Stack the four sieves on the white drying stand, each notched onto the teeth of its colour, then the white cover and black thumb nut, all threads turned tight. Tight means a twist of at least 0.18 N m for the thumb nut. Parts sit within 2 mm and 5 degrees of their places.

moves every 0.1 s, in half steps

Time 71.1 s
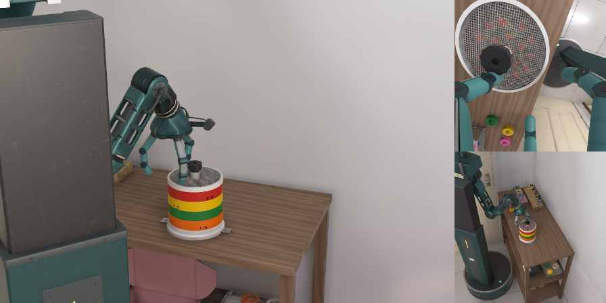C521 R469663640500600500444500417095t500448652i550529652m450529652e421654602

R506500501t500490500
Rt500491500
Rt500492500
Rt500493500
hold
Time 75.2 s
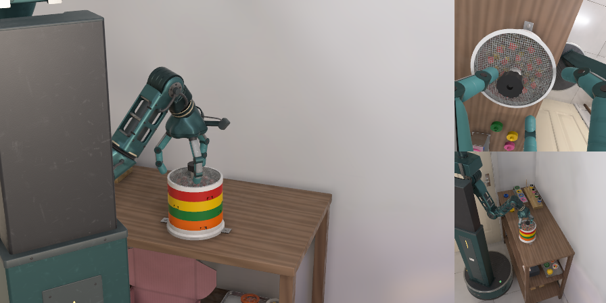C521 R478664642500600500443500418100t500441652i550529652m450529652e427652604

hold
hold
R503500500500494500500t500502500i497498500m503498500
R504498505500486500500t500508500i492495500m508495500
R505498506500478500500t500511500i489494500m511494500
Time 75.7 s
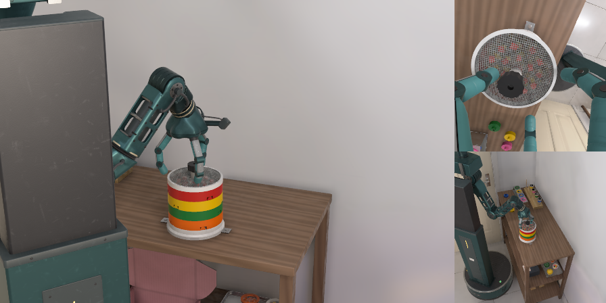C521 R479664643500600500447500415094t500444652i548527652m452528652e428652604

R506498508500472500500t500510500i489494500m511494500
R507498509500468500500t500507500i490494500m510494500
R506498511500466500500t500497500i490494500m510494500
R506498511500466500500i490494500m510494500
R507498509500466500500i490494500m510494500
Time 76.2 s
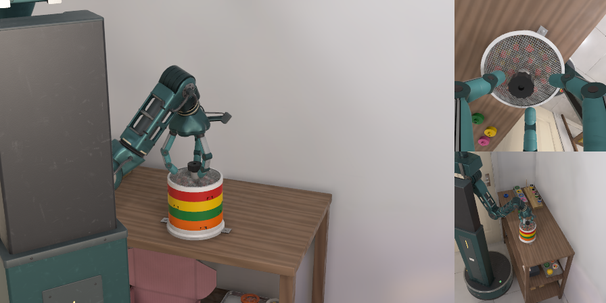C521 R480664645500600500474500404067t500450652i532519652m468519652e432650605

R507498509500466500500t500506500i499499500m501499500
R507498509501466502500t500512499i496498498m504498498
R506498508501468502500t500504500i497498500m503498500
R506498508500472500500t500505500
R503500508500478500500t500508501i498499501
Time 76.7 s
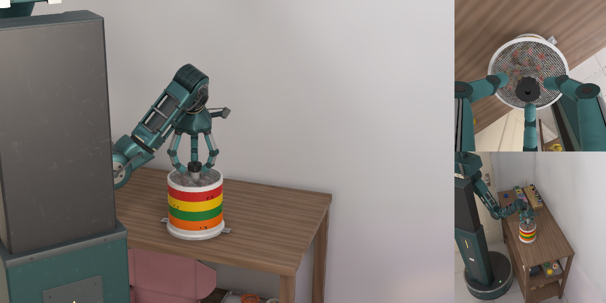C521 R482663648500600500503500400053t500456652i526515652m474515652e437647607

R502500506500484500500t500511501
R500500503500492500500t500511500
Rt500502499i496498499m504498499
Rt500505498i491495497m509495497
Rt500501500i501500500m499500500
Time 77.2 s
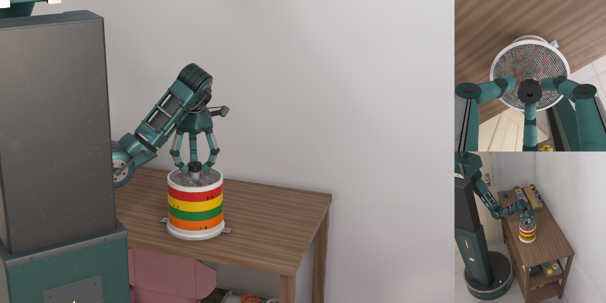C521 R483663649500600500511500401039t500467652i522513651m478513651e438646608

Rt500505499i497499499m502499499
Rt500509498i492495497m508495497
Rt500515495i483490492m517490492
Rt500514495i481489491m518489491
R500498500500504500500
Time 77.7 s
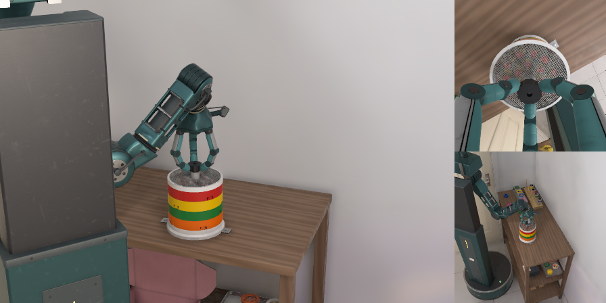C521 R483663648500600500511500401030t500475650i520511651m481511650e438646608

R500498500500530500500i483490491
R500498500500558500500
R500498500500570500500
R500498500500574500500
R500498500500574497500
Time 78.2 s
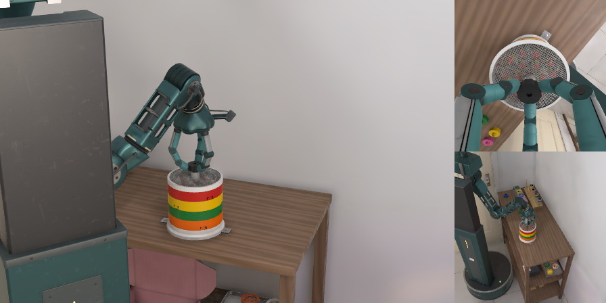C521 R482663648499600500470500405030t500475650i519511651m481511651e433649607

R500498500500570497500
R501498502500544500500
R503498500500516500500
hold
hold
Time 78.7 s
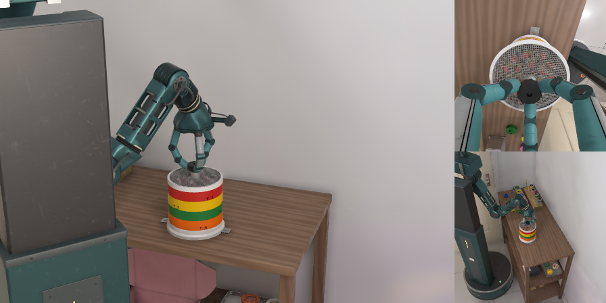C521 R482663649500600500434500424030t500475650i519511651m481511651e430650608

Rt500506498i491495496m509495496
Rt500499500i499500500m501500500
R502498499500482500500i501500500m499500500
R502500499500454500500
R502500499500434500500
R500500500500426500500
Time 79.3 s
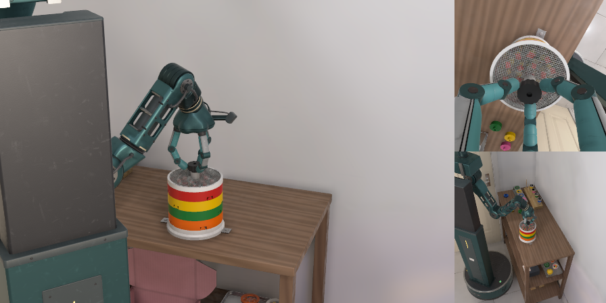C521 R483663649500600500458500409034t500473651i521512651m479512651e432649608

R500500500500424500500
R500500500500426500500
R500500500500442500500m502499500
R500500500501470502500m502499499
Ri498499499m502499499
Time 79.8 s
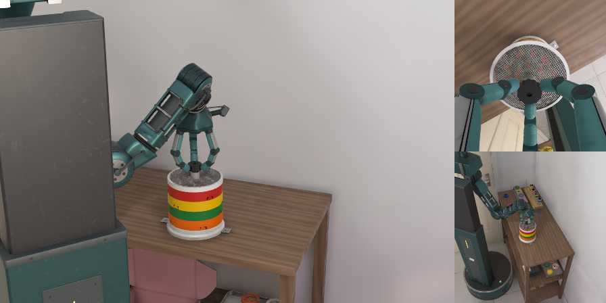C521 R483663649501600501511501401034t500474651i521512651m479512651e438646608

hold
Rm502499499
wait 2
R498500501m502499499
Ri498499499
hold
Ri497498500
hold
Rt500499502i502501502m498501502
Rt500504502i503502501m497502502
Rt500500501i497498499m501499500
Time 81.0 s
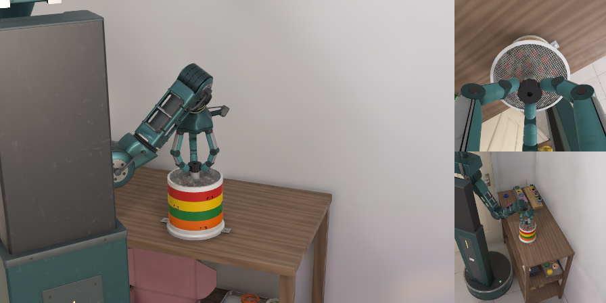C521 R483663649500600501511501401035t500474652i522513652m478513652e438646608

Rt500508497i486492494m512493495
Rt500513494i479488490m520489491
Rt500510496i484491493m514492494
R498500501500506500500
R498500501500530500500
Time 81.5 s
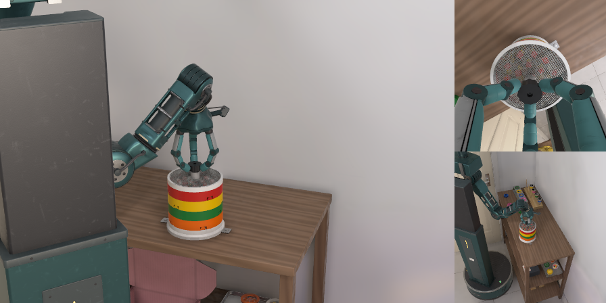C521 R483663649500600501511501401030t500476651i520512652m480511651e438646608

R500500500500558500500
R500500500500572500500
R500500500499574498500
R498500501499574498500
R500500500500570500500t500510495i483490491m515491492
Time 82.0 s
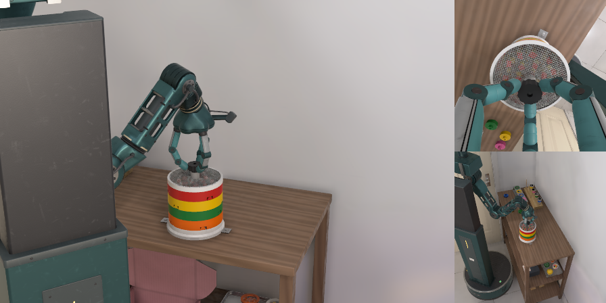C521 R483663649500600500451500413030t500476651i520512652m480511651e432649608

R500498500500544500500t500512495i481489490m517490491
R500498500500516500500t500514494i479487489m519489490
hold
Ri479487488
hold
hold
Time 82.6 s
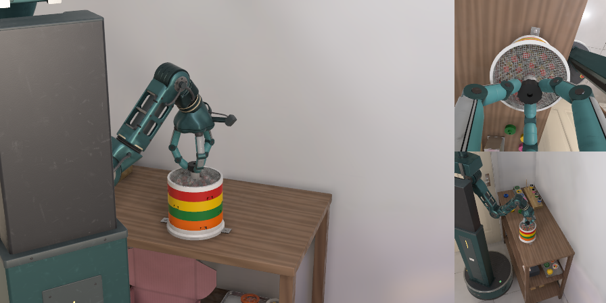C521 R483663649500600500436500423031t500476651i520512652m480512652e430650608

Rt500507497i489493495m510494495
Rt500499500i499500500m501500500
Ri501500500m499500500
Rt500498500i501501500m499501500
R500500500500502500500t500498500i501501500m499501500
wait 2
Rt500501500
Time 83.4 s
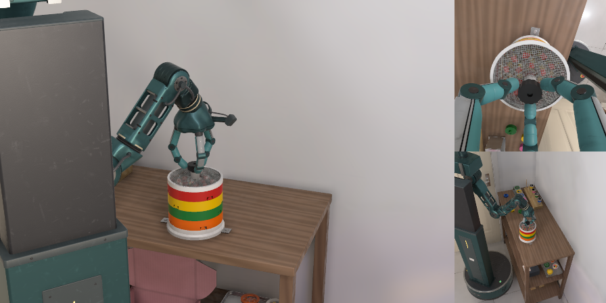C521 R483663649500600500435500424036t500473652i522513652m478513652e430650609

R500500500500484500500
R500500500500454500500
R500500500500434500500
R499500498500426500500i501500500m499500500
R500500500500426500500
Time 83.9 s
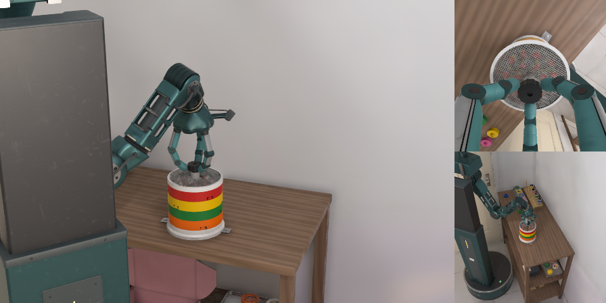C521 R482663649500600500478500402035t500474652i523513653m478513652e434648607

R500500500500426500500
R500500500501442502500
R500500500501472502500t500499500i502501500m499501500
Rt500498501m498501500
hold
hold
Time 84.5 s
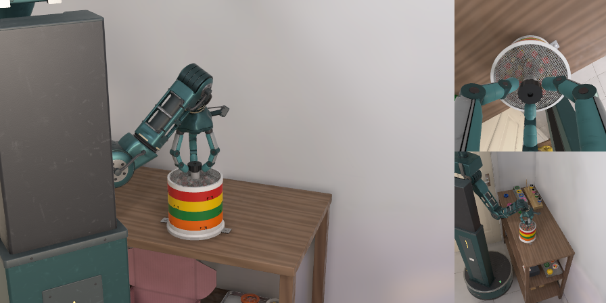C521 R482663649500600501511501401040t500472652i524514653m476514652e438646608

Rt500505500i496497500m503498500
hold
Rt500505500
Rt500499500i499500500m504498501
Rt500499500
Rt500502499i498499499m501500500
Rt500510496i489494495m509495495
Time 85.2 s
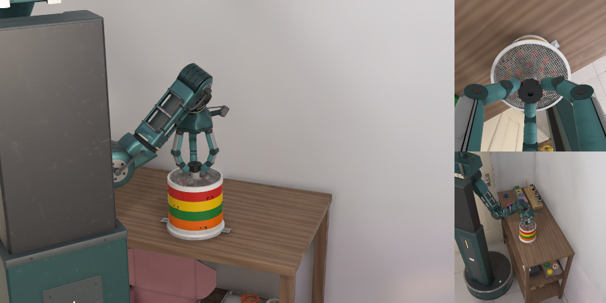C521 R482663649500600501511501401033t500475653i522513653m479512653e438646608

Rt500514495i483490492m514492492
R500500500500516500500t500515494i481489491m516491491
R500498500500544500500t500516493i480488489m518490490
R500498500500566500500t500515494i482490491m517490491
R499498498499574498500t500517493i479488489m519489490
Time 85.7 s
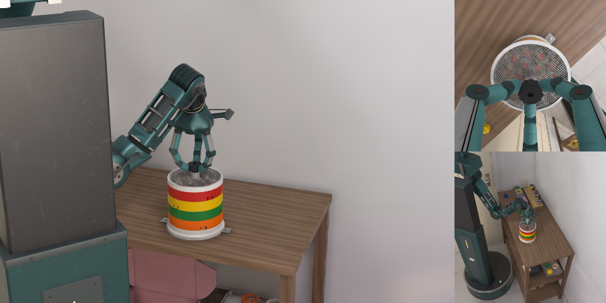C521 R482663649500600500477500403029t500477652i520512652m481511652e435648607

R499498498499576498500t500518492i477487487m521488488
R499498498500576500500t500520490i474486485m523487486
R499498498500560500500m523487486
R499498498500530500500
Ri475486485
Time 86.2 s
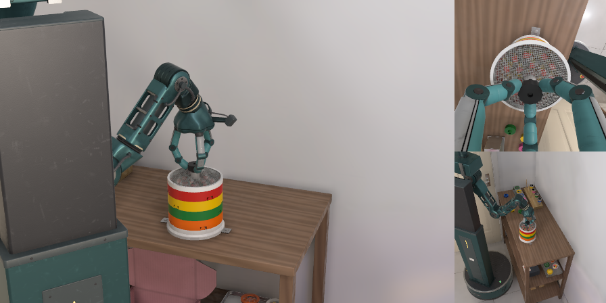C521 R483663649500600500436500423029t500477652i520511652m481511652e430650608

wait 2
Rt500510496i487493494m512493494
Rt500500501i499500500m501500500
Rt500499500i501500500m499500500
Rt500499500i501501500m499501500
Rt500499499i501501500m498501500
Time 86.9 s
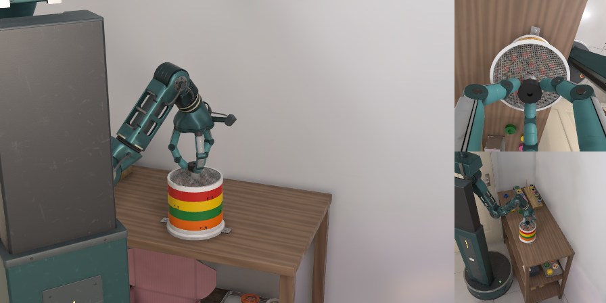C521 R482663649500600500435500424034t500474653i522513653m479512652e430650608

Rt500498499i502501500m498501500
Rt500493499i506503500m494503500
Rt500493500
R500500500t500495500m495503500
hold
R500490500502500499500
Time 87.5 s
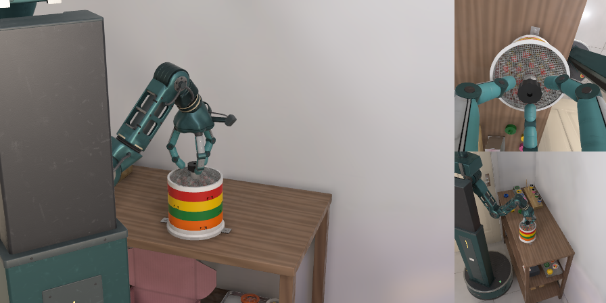C521 R482663649500600500435500424047t500467652i527516653m473516652e430650609

R499472498503496498500
R494456492506490495500
R488452484514482492500
R481454476520476490500
R478458472521474488500
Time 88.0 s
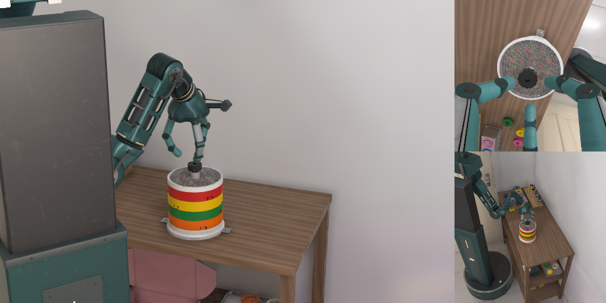C521 R480653646506599510445512417048t500467652i528516653m472516652e432650606

R475464469520474490500
R473472465518476491500
R474480467515478490500
R476488473512484493500
R482494481508490497500
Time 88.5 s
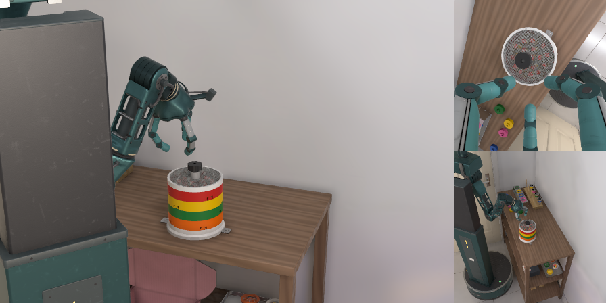C521 R474646638511595528465530411048t500467652i528516653m472516652e429652597

hold
hold
R501502502500500500500
hold
hold
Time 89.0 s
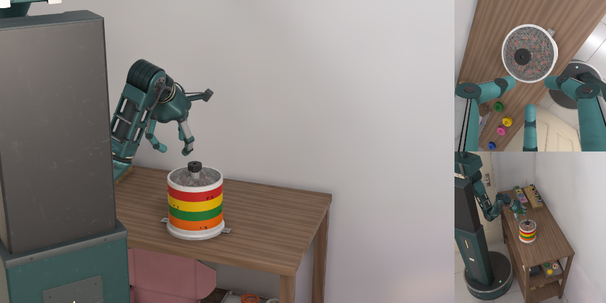C521 R473646637511595529467531411048t500467652i528516653m472516652e428653596

hold
hold
hold
hold
hold
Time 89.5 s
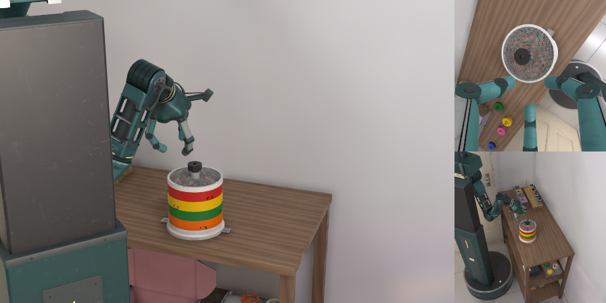C521 R473646637511595529466531411048t500467652i528516653m472516652e428653596

hold
hold
hold
hold
hold
